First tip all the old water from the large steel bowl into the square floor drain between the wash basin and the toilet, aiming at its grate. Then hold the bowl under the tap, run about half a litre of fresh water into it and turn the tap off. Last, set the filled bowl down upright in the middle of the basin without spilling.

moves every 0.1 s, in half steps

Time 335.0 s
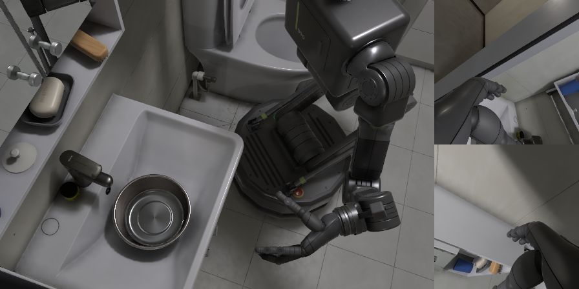C564 R458664429472500404406518528096t515488623i521606624m504606625r487607622l472604602e478723510 L531708306408501538537477590096t515512623i521394624m504394625r487393622l472396602e604770347

R502498502 L502498502
R504506498502498502500t500506501i500494501m500494500r500494500l500496502
R506520496508496503500t500511501i500489501m500488500r500488500l500491504
R509538491514494505500t500511501i500488501m500488500r500488500 L500498500
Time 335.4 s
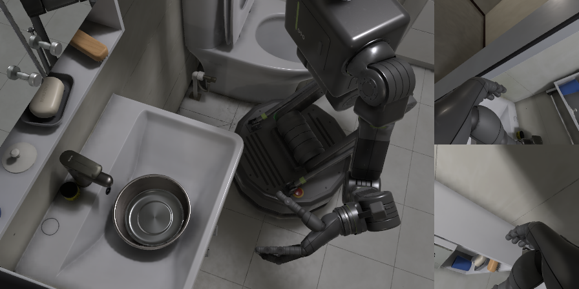C564 R459667428473503404405516527085t515496624i521596626m504597625r488598622l472598605e478724511 L531708306408501538537477590096t515512623i521394624m504394625r487393622l472396602e604770347

R513548489516494505500t500512500i500488500m500488500r500488500
R515564483522492508500t500512500i500489500m500488500r500488500l501495503
R520580479527488510500t500512500i500489500m500488500r500488500l501490503
R524596474533486512500t500502500i500500499m500499500r500495500l500490502e527528538
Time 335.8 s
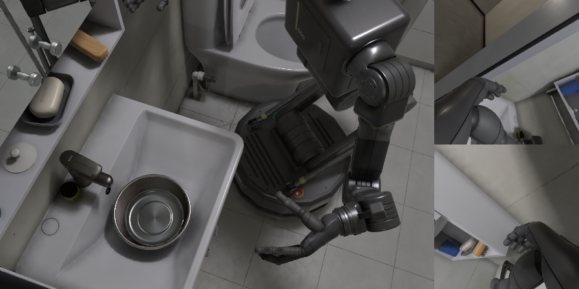C564 R462681424479516404403507522057t515510624i521583626m504583625r488583622l473588609e482729515 L530709306408501538537477590096t515512623i521394624m504394625r487393622l472396602e604770347

R526604472535484513500t500512500i500495500m500498500r500495500l500491501
R524606470537484515500t500501500i500497500m500497500l500498500
R524608468537484513500t500503500i500495500m500495500l500497500
R523606466535484513500t500502500m500499500
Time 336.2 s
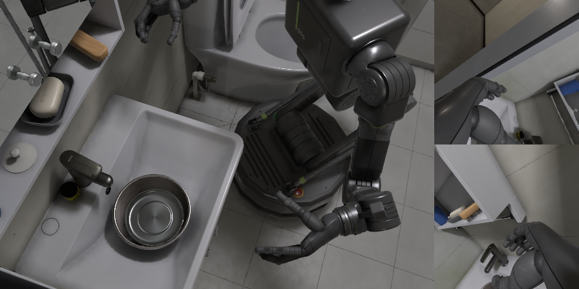C564 R467703418487538409401493512051t515514625i521579625m504580625r488579622l472582609e487734521 L530708306408501538537477590096t515512623i521394624m504394625r487393622l472396602e604770347

R523606466535484513500t501517497i500492499m500497499e516520507
R521606465535484515500t500501500i500499500m500498500e512518501
R521604465535484515500
R519608461535482515500
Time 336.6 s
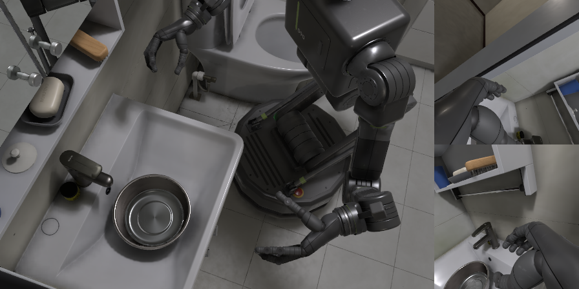C564 R472725411492558419402482497046t515518624i521577625m504579625r488579622l472581609e490739521 L530709306408501538537477590096t515512623i521394624m504394625r487393622l472396602e604770347

R517608457535482515500
R515606455535482517500e502524470
R514604451533482518500t500499500e501524464
R504592442529480520500e497522456
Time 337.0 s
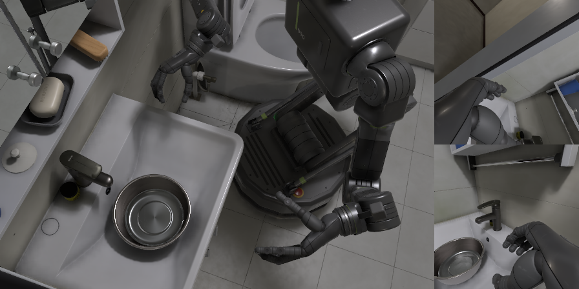C564 R474747403493574433406474480048t515516625i521578625m504579625r488579622l472581609e491744515 L530708306408501538537477590096t515512623i521394624m504394625r487393622l472396602e604770347

R495580429524478524500e494520443
R490550413520478528500e485512427
R491520401516478529500e478502412
R501500398516480529500e477494400
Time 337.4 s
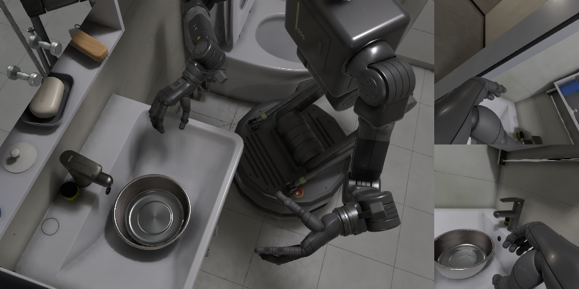C564 R473756385488581443416461462048t515515625i521578625m504579625r488579622l472581609e488747501 L530708306408501538537477590096t515512623i521394624m504394625r487393622l472396602e604770347

R513502405522482530500e479490398
R524510412526484528500e487488397
R530522416528486526500e495488397
R532538420528488524500e505492402
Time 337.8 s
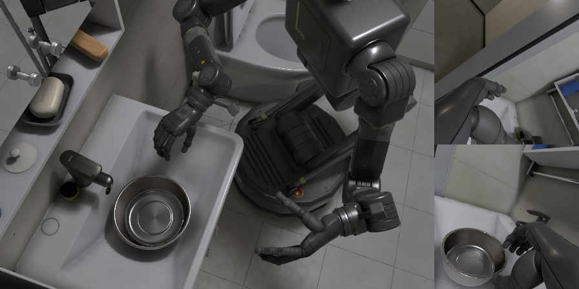C564 R477760368478587456429455446048t515515625i521578625m504579625r488579622l472581609e486745481 L530709306408501538537477590096t515512623i521394624m504394625r487393622l472396602e604770347

R530556424528490522500e513496407
R523568435525492518500e520504423
R511566455515494513500e522510447
R504558474508496507500e520512473
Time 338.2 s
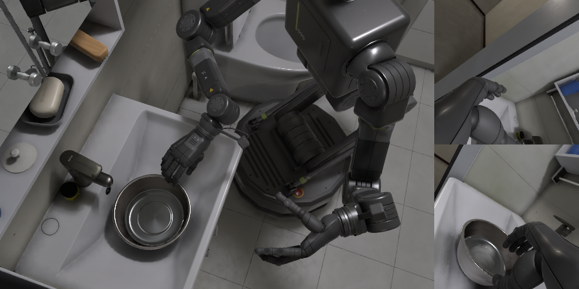C564 R480773356470590468437456436048t515515625i521578625m504579625r488579622l472581609e489745466 L530709306408501538537477590096t515512623i521394624m504394625r487393622l472396602e604770347

R501540488e513510487
R500520498500500500500
hold
R500500502
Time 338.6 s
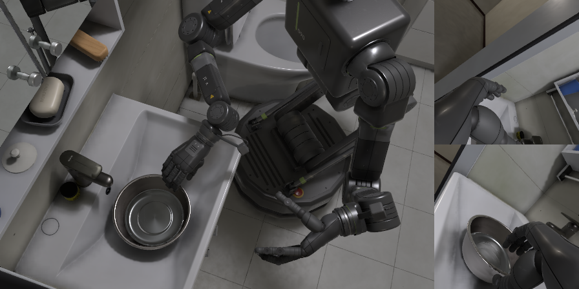C564 R480778355470590469438456435048t515515625i521578625m504579625r488579622l472581609e491747464 L530709306408501538537477590096t515512623i521394624m504394625r487393622l472396602e604770347

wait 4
R502494502
R502494504
hold
hold
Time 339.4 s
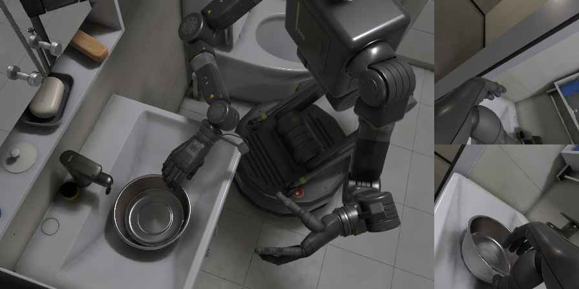C564 R480777355470590468438456435048t515515625i521578625m504579625r488579622l472581609e491747464 L530709306408501538537477590096t515512623i521394624m504394625r487393622l472396602e604770347

hold
R500504498t500503500i500497500m500496500r500497500l500496500
R499514492t500505500i500495500m500495500r500495500l500494500
R499528486t500505500m500495500r500495500l500494500
R497538484t500505500i500495500m500495500r500495500l500494500
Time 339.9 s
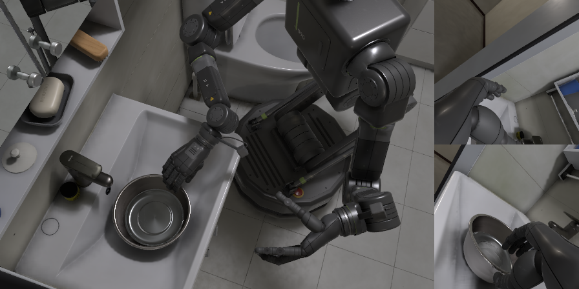C564 R480780354470590469438456435039t515519625i521574625m504574625r488575622l472576609e492748463 L530709306408501538537477590096t515512623i521394624m504394625r487393622l472396602e604770347

R493546485t500504500i500496500m500495500r500495500l500494500
R491548489t500504500i500496500m500495500r500495500l500495500
R493548491t500505500i500496500m500495500r500495500l500495500e515510489
R492546493t500505500i500496500m500495500r500495500l500495500e513508489
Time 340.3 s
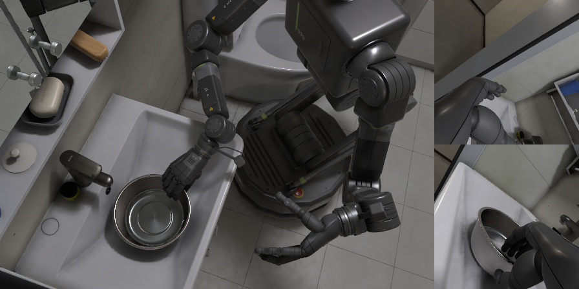C564 R478790351470590469437457435029t515524625i521569625m504568625r488569622l472569609e495750461 L530709306408501538537477590096t515512623i521394624m504394625r487393622l472396602e604770347

R494536494t500505500i500496500m500495500r500495500l500495500
R496526498t500505500i500495500m500495500r500495500l500495500
R498510500t500505500i500495500m500495500r500495500l500495500
Rt500505500i500495500m500495500r500495500l501495500
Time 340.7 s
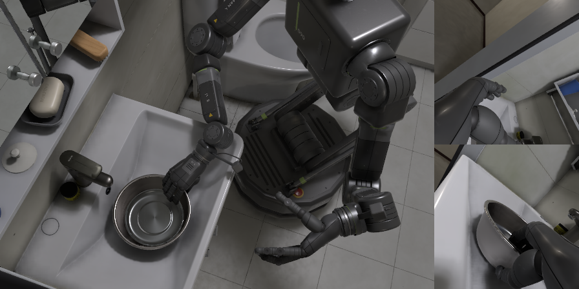C564 R477796350470590469438456435016t515531625i521563625m504561626r488562622l472562609e497752460 L530709306408501538537477590096t515512623i521394624m504394625r487393622l472396602e604770347

R500498502t500505500i500495500m500495500r500495500l501495500
Rt500505500i500495500m500495500r500494500l500495500
Rt500506500i500495500m500494500r500494500l500495500
Rt500501500i500495500m500494500r500494500l500501500
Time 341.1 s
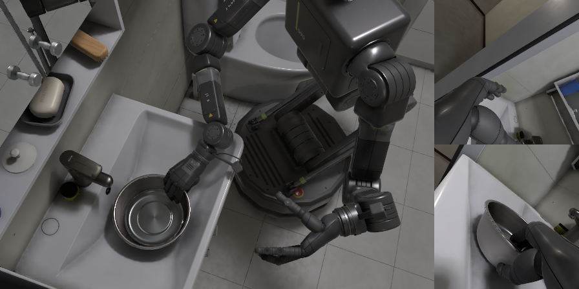C564 R477796350470590468438456435005t515535625i521557625m504555626r488555622l472557610e497752460 L530709306408501538537477590096t515512623i521394624m504394625r487393622l472396602e604770347

Rt500500499i500495500l500501500
Rt500509497i500497499m500498499r500495500l500498500
Rt502523492i499491496m500496497l500498500
Rt503530488i499488494m500494496l501498499
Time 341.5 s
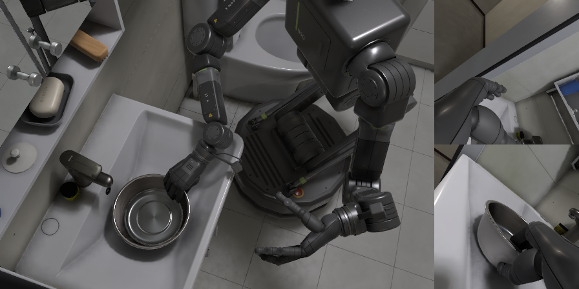C564 R477796350470590469438456435000t515537624i521553625m504551625r487551623l472557610e497752460 L530709306408501538537477590096t515512623i521394624m504394625r487393622l472396602e604770347

Rt504531486i499486493m501493496r501494497l501497499
Rt504533484i499483492m501492495r501492496
Rt504535481i499481490m501490494l500497499
Rm500491495
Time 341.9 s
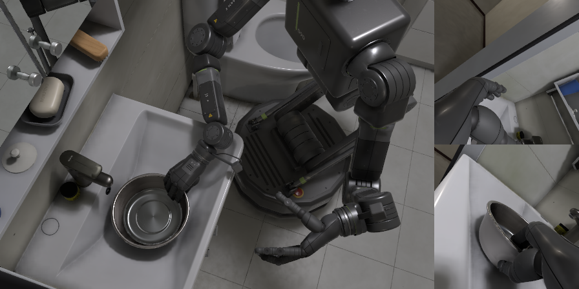C564 R477796350470590469438457435000t516539624i520553625m504551625r487550622l473556609e497752460 L530709306408501538537477590096t515512623i521394624m504394625r487393622l472396602e604770347

Rr502494497
hold
hold
hold
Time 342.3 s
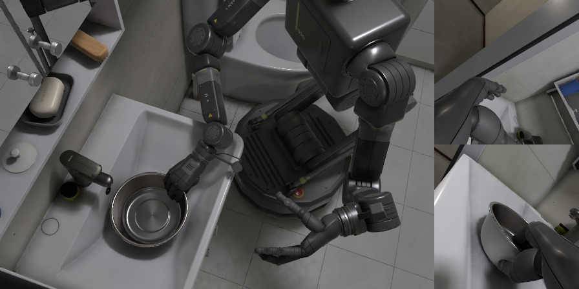C564 R477796350470590469438457435000t516540624i519554625m503551625r487549622l472555609e497752460 L530709306408501538537477590096t515512623i521394624m504394625r487393622l472396602e604770347

R500494502 L502496504
R500482500e534520504 L504484504e518486497
R500462500498500502500e572528507 L504464504500500502500e534464494
R502444502t503533482i501480490r501494497l499500500e596520505 L504446504498500502500e545444493
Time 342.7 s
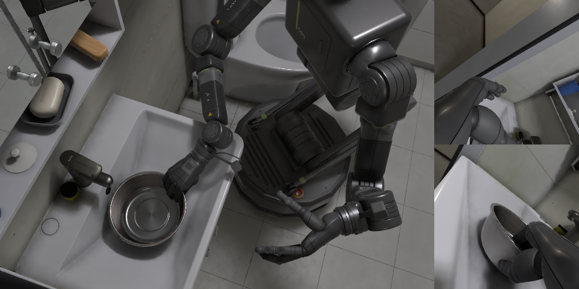C564 R477794350470590469438457435000t516540624i519554625m503551625r488549622l472555609e503755461 L531706306408501538537477590096t515512623i521394624m504394625r487393622l472396602e607767346

R502436502e598502497 L504440504e541436493
R502434502l501499500e593490489 L502442502e537436491
R502448504e587482484 L498452500e532440494
R502464504e581476482 L496470502502500498500e530448506
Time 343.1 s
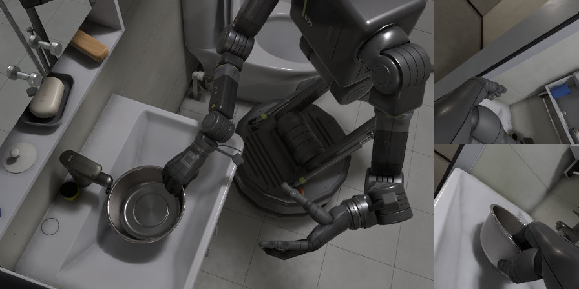C564 R477782350471590469437457435000t516540624i520554625m503550624r487548621l473555609e520753459 L531695306408501538537478590096t515512623i521394624m504394625r487393622l472396602e614754345

R502486504500502502500e572488481 Le526468508
R502496502t501534482l499500500e545498487
Re518506495 L500502502
hold
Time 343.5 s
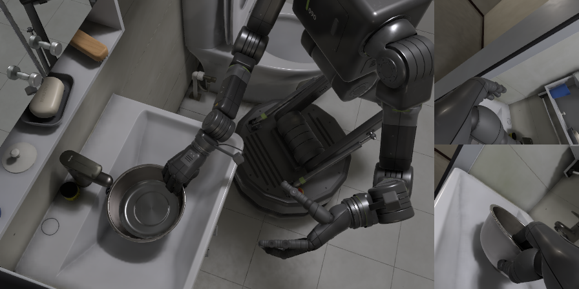C564 R477782350471591470437458435000t516540624i520554625m503550624r487548621l472555609e529751457 L531694306408501538537477590096t515512623i521394624m504394625r487393622l472396602e617750346

R500490502496500506500 L500494502
hold
R506494506
R513494513498500506500e501508514
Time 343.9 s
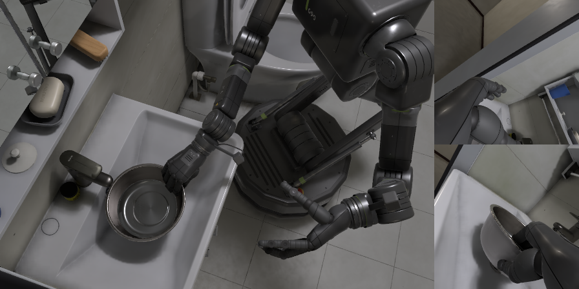C564 R477781350470590469437457435000t516540624i520554625m503550624r487548621l472555609e530752457 L530694306408501538537477590096t515512623i521394624m504394625r487393622l472396602e617750346

R526496526e498512532
R539496541499500508500t500534482l499499500e491516549
R550490560499502508500m501493496l501499500e485518567
R559486578497502510500e490522584
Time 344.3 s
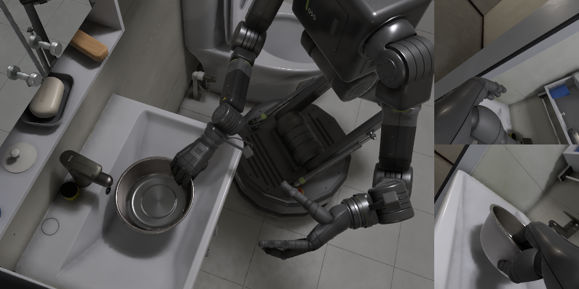C564 R484781357467589469438455435000t516540624i520554625m503550624r487548621l472555609e528755466 L531694306408501538537477590096t515512623i521394624m504394625r487393622l472396602e617750346

R552472590497504510500
R533452597497506510500
R503434594499510508500
R476424591500514506500e486500557
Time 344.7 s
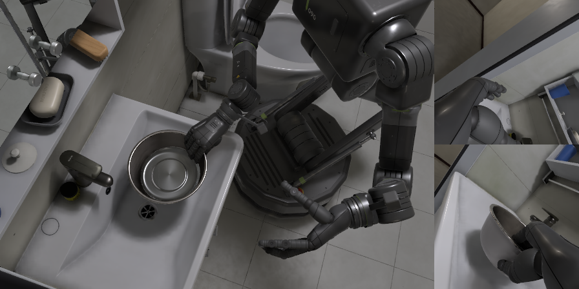C564 R491774375462587470438452438000t516540624i520554625m503550624r487548621l473555609e529758483 L531693306408501538537477590096t515512623i521394624m504394625r487393622l472396602e617750346

R462422588500516506500t499533482l499499500
R458426589500520504500
R465436596500522502500e511504541
R479448605500526502500m502493496l500498499e523506546
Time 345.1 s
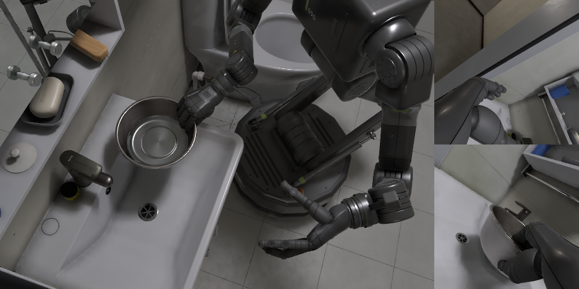C564 R484760392458587475431452446000t516540624i520554625m503550624r487548621l472554609e527758492 L530693306408501538537477590096t515512623i521394624m504394625r487393622l472396602e617750346

R492462614500528504500
R504476619500530504500
R510492619500532504500
R516506617500536504500e555502568
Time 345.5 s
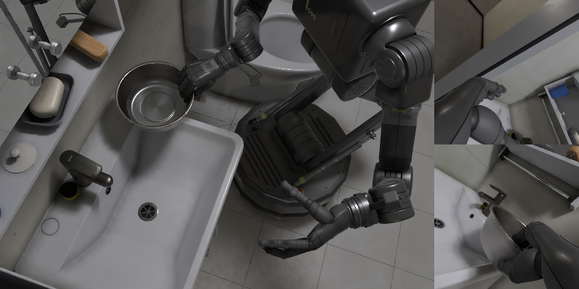C564 R484756415454587483422451460000t516540624i520554625m505550624r487548621l472554609e535759504 L531693306408501538537477590096t515512623i521394624m504394625r487393622l472396602e617750346

R518524612500538504500e562498566
R521546602500540502500e568496559
R518570583500540502500e571498541
R514594559502540502500t498533483i500480491m500494497e567502517
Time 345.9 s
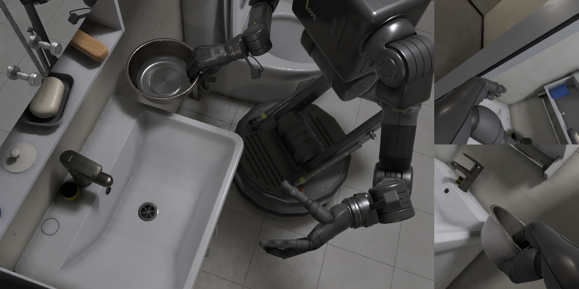C564 R488764434451587495415451482000t516540624i520554625m505550624r487548621l472553609e547758516 L531693306408501538537477590096t515512623i521394624m504394625r487393622l472396602e617750346

R508608533502538504500e555508490
R505616512502534504500e544510471
R504616502500528502500e533512460
R506616500500524502500i501479490e525512458
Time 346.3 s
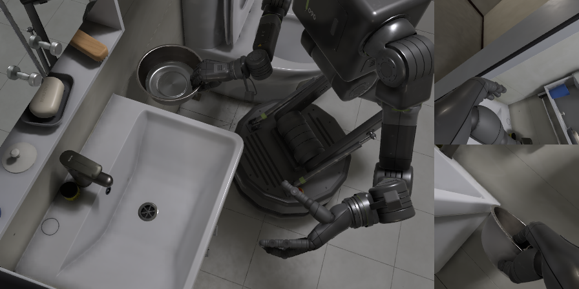C564 R490786439451587506413451502000t516540624i519554625m505550625r487548621l472553609e556760512 L531693306408501538537477590096t515512623i521394624m504394625r487393622l472396602e617750346

R508616505502522502500e519510459
R511614509502520502500e506508464
R515612517502516502500e500506470
R518610529502514502500e504504478
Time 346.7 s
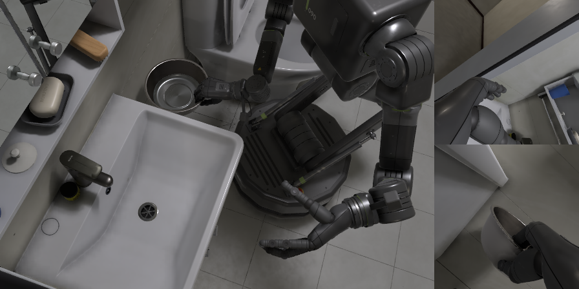C564 R492810440452587513414451513000t516540624i519554625m505550625r487548621l472553609e558762505 L531693306408501538537477590096t515512623i521394624m504394625r487393622l472396602e617750346

R523606542500514500500e509502483
R527600550500512500500
R530594558502510500500
R532590564502508500500
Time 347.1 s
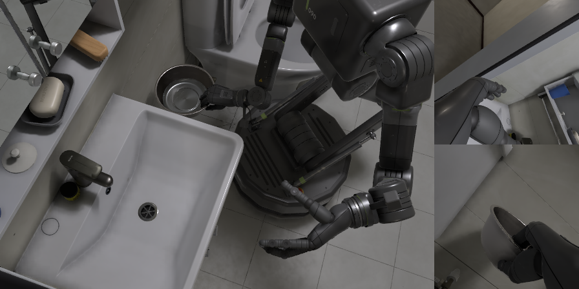C564 R497830450454587517415451520000t516539624i519554625m505550625r487548621l472553609e560762503 L531693306408501538537477590096t515512623i521394624m504394625r487393622l472396602e617750346

R531588570502506498500t497533482i500480490
R529586574504506496500
R527580578504504494500
R525576580505504492500i498482491
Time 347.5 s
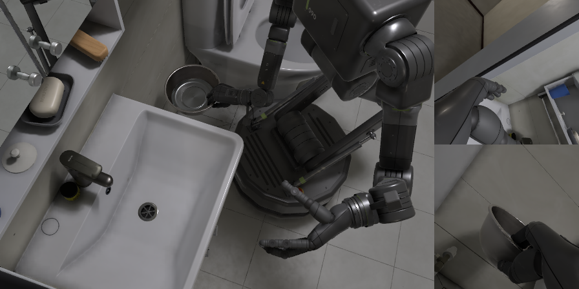C564 R503848464458588519414454523000t516539624i522554625m505550625r487548621l472554609e561762503 L531693306408501538537477590096t515512623i521394624m504394625r487393622l472396602e617750346

R521566576507502490500
R514556565507502490500i497484492m500495497l500497499
R509540551505500492500t496535482i496486494m500496498
R503526536504500494500i498484492l500497499
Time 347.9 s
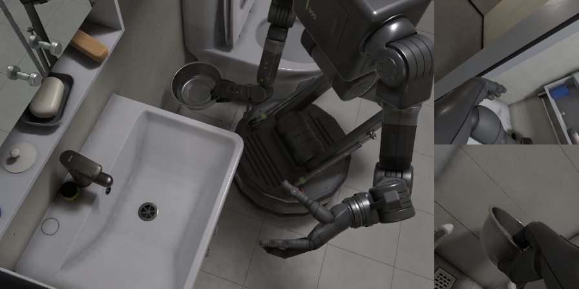C564 R507860477464591522411460523000t515539624i519554625m505550625r487548621l472553609e560762503 L531693306408501538537477590096t515512623i521394624m504394625r487393622l472396602e617750346

R503512520504500496500t498533483i500479490m500495497l501498500
Ri497482491
Rt496535482i495486494
hold
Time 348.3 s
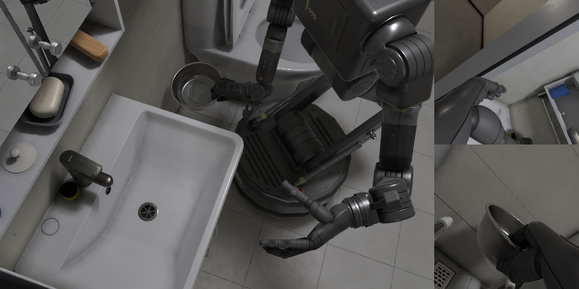C564 R507862480467591523410462522000t517538624i525553625m504550624r487549622l474555609e560762503 L531693306408501538537477590096t515512623i521394624m504394625r487393622l472396602e617750346

hold
Ri499481491m500495498l500496499
R500496500504500502500t497533483i500479490
R500500500 L498502500
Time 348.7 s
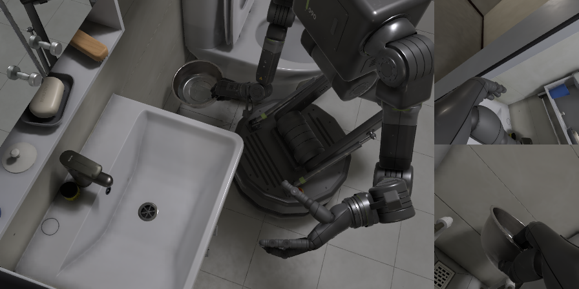C564 R507862480467591523410462522000t515539624i519554625m504550625r487548621l471553609e560762503 L531693306408501538537477590096t515512623i521394624m504394625r487393622l472396602e617750346

R500508500e500510500 L496510500e506508496
R500520502e504524504 L496524500500500498500e508520495
R502534502i499481491l502496499e506538506 L496538500e509534493
R502544502e506546500 L496548500e506544496
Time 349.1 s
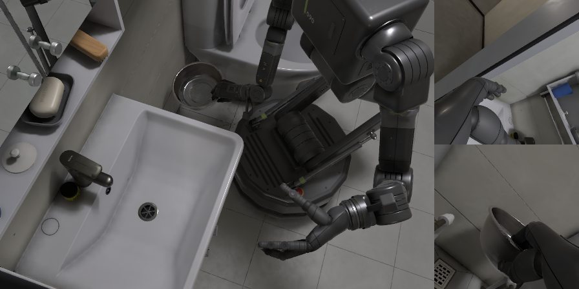C564 R508867480467591524410462522000t515539624i521554625m504550625r487548621l472553609e560766503 L531698306408502538537477590096t515512623i521394624m504394625r487393622l472396602e619754345

R502554500502500502500e502552494 L496558500e508552501
R502560500t497534482i498483492m501496498e499554490 L496564500e508554503
R502556500e499552492 L496558500e506552500
R500548502502500502500e500550500 L496552500e504550496
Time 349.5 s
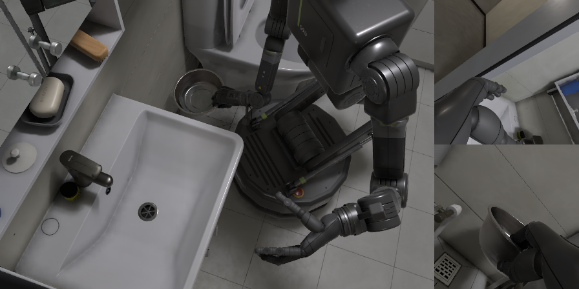C564 R508879480467591524410462522000t516538625i523554625m504550625r487548621l473553610e560777501 L530710306408502538537476590096t515512623i521394624m504394625r487393622l472396602e620764345

R500548500e502550502 L498550502500500498500e502550496
R500548500e500550504 L498550502e502550494
R500546500e502550504 L498548502e500550494
R498542500e501548508 L496546500e501548492
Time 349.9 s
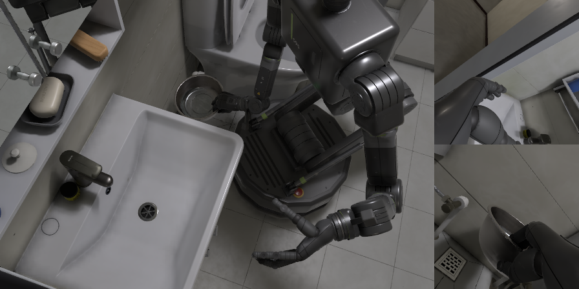C564 R508889481468592524410463522000t516538625i524554625m504550625r487548621l473553610e560787502 L530720306408503538536476590096t515512623i521394624m504394625r487393622l472396602e621775344

R500544500e502550504 L498546500e502550494
R500544500e502550506 L498544502e502550494
R500546502e500550504 L500546502e502550496
R498544500e502550506 L498544502e502550494
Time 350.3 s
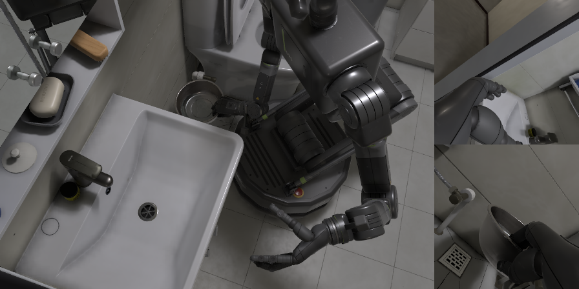C564 R509898481468592524410463522000t516538625i524554625m504550625r487548621l473553610e560797503 L530730306408503538536476590096t515512623i521394624m504394625r487393622l472396602e621784343

R498542498e502550506 L500544500e503550492
R496538498502500504500m500497499l500495498e503548508 L500540502500500502500e501548490
R496534500e507548513 L502534502e501546486
R494522497e509538513 L502520504e502536482
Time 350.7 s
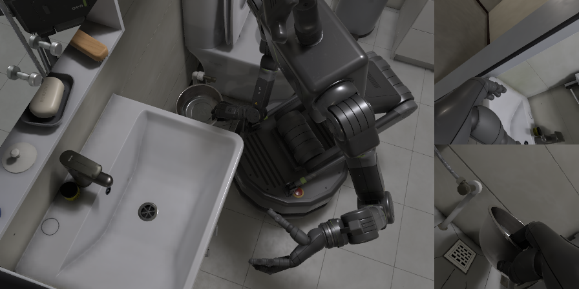C564 R508907480468591524410462522000t516538625i524554625m504549625r488547621l473552609e560807505 L530738306407502538536476590096t515512623i521394624m504394625r487393622l472396602e622794341

R494508497501500506500e505522507 L504504502498500502500e503518488
R494496497e502506498
Re501500494
hold
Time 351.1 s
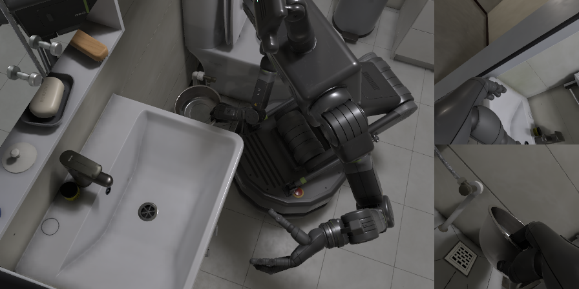C564 R507907480466591524411461522000t516538625i524554625m504549625r488547621l473552609e561810506 L531738306407502538537477590096t515512623i521394624m504394625r487393622l472396602e622796339

L498502502
hold
hold
hold
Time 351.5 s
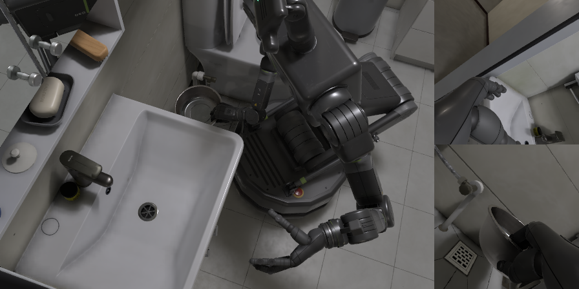C564 R507908480466591524410461522000t516538625i524554625m504549625r488547621l473552609e561810506 L531739306407502538537477590096t515512623i521394624m504394625r487393622l472396602e622796339

hold
hold
hold
hold
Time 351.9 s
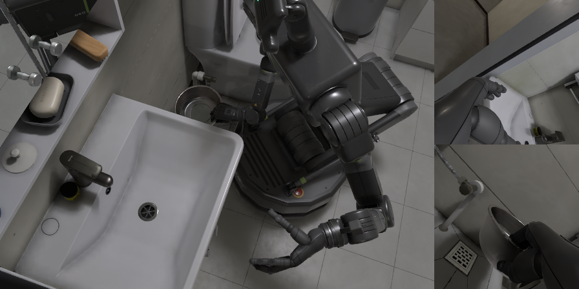C564 R507908480466591524410461522000t516538625i524554625m504549625r488547621l473552609e561810506 L531739306407502538537477590096t515512623i521394624m504394625r487393622l472396602e622796339

hold
hold
hold
Rt495535482i496482492l501495498
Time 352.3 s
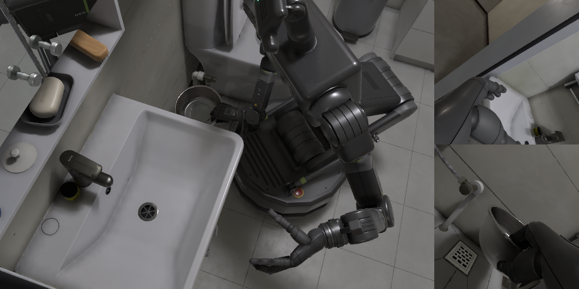C564 R507908480466591524410461522000t517538625i524554625m504549625r488547621l473552609e561810506 L531739306407502538537477590096t515512623i521394624m504394625r487393622l472396602e622796339

hold
Ri497481491
Ri500480490
hold
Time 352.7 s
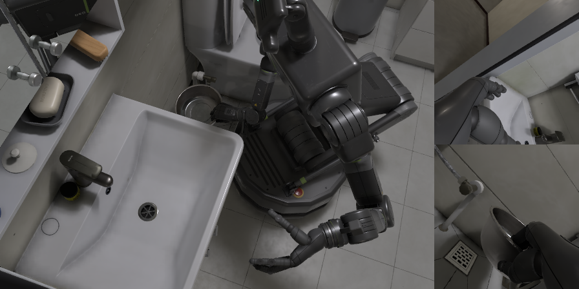C564 R507908480466591524410461522000t515538624i521554625m504550625r488547621l472551609e561810506 L531739306407502538537477590096t515512623i521394624m504394625r487393622l472396602e622796339

hold
hold
hold
hold
